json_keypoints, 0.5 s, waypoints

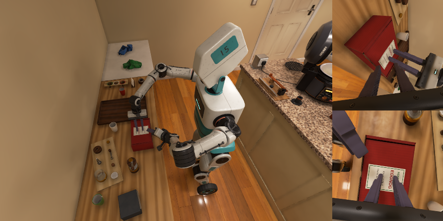R 549 -63 108, 2 17 -98, 100 5 3, 30. L 466 -1 144, 55 -66 -51, 60 -11 79, 39. Base. Camera 399 682 1090, -5 -68 -73, -99 11 -3
{"right": {"points": [547.2, -83.5, 226.1, 524.4, -64.0, 107.3, 574.0, -61.5, 108.6]}, "left": {"points": [399.8, 78.5, 205.0, 483.7, -4.0, 167.3, 448.1, 2.6, 120.2]}, "base": [0.0, 0.0, 0.000]}

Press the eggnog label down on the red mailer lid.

{"right": {"points": [520.9, -85.4, 208.6, 501.8, -65.4, 89.2, 551.3, -63.0, 92.0]}, "left": {"points": [419.6, 155.2, 257.4, 474.1, 57.3, 205.1, 439.2, 78.8, 162.2]}, "base": [-0.1, 0.0, 0.000]}
